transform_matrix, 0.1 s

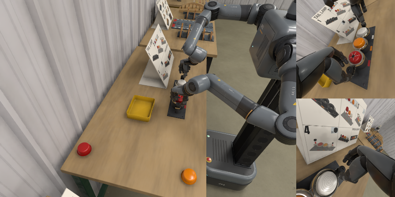R 472 -49 93, 1 0 -100, 42 -91 0, 34, tips 17 22 123, 26 72 125, 6 72 124, -13 41 66. L 470 223 93, 1 1 -100, -71 70 0, 34, tips 16 -22 124, 26 -72 124, 6 -72 124, -13 -40 67. Base. Camera 487 961 767, 15 -72 -68, -97 -23 3
right matrix: 0.906 0.423 0.006 0.472 0.423 -0.906 0.005 -0.049 0.007 -0.002 -1.000 0.093; gripper: 0.034; thumb: 0.017 0.022 0.123; index: 0.026 0.072 0.125; middle: 0.006 0.072 0.124; ring: -0.013 0.041 0.066
left matrix: -0.701 -0.713 0.006 0.470 -0.713 0.701 0.012 0.223 -0.013 0.005 -1.000 0.093; gripper: 0.034; thumb: 0.016 -0.022 0.124; index: 0.026 -0.072 0.124; middle: 0.006 -0.072 0.124; ring: -0.013 -0.040 0.067
base: 0.000 0.000 0.000

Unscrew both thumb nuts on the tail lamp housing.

right matrix: 0.906 0.424 0.006 0.472 0.424 -0.906 0.005 -0.047 0.008 -0.002 -1.000 0.083; gripper: 0.033; thumb: 0.017 0.023 0.123; index: 0.025 0.072 0.125; middle: 0.006 0.071 0.124; ring: -0.013 0.041 0.067
left matrix: -0.701 -0.713 -0.001 0.469 -0.713 0.701 0.007 0.222 -0.004 0.006 -1.000 0.082; gripper: 0.033; thumb: 0.017 -0.024 0.124; index: 0.025 -0.072 0.125; middle: 0.006 -0.071 0.124; ring: -0.013 -0.040 0.066
